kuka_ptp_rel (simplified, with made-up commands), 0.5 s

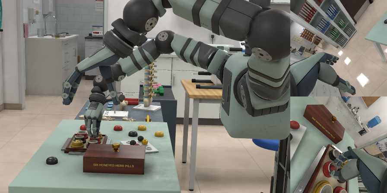R joints 116 35 19 73 -6 -47 -93, 563 -262 49, -1 0 -100, 25 97 -1, 22, tips 12 20 105, 20 55 106, 5 56 105, -8 36 47. L joints 167 61 41 103 74 -15 -54, 468 377 309, 0 0 -100, -100 0 0, 81, tips 13 10 103, 18 -89 104, 3 -89 105, -11 -90 102. Torso joints 675. Base. Camera 329 1215 482, 3 -98 -19, -100 -4 3

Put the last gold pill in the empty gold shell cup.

R: PTP_REL {A1 12.79, A2 5.05, A3 -4.83, A4 15.94, A5 5.23, A6 4.62, A7 -3.70}
R: GRIP(42.5)
R: SET_thumb({thumb_x -0.1, thumb_y -5.1, thumb_z 0.0})
R: SET_index({index_x 0.0, index_y 8.4, index_z 0.0})
R: SET_middle({middle_x 0.0, middle_y 6.8, middle_z 0.0})
R: SET_ring({ring_x 0.0, ring_y -1.4, ring_z 6.0})
L: PTP_REL {A1 0.11, A2 0.06, A3 0.02, A4 0.14, A5 0.09, A6 0.02, A7 0.06}
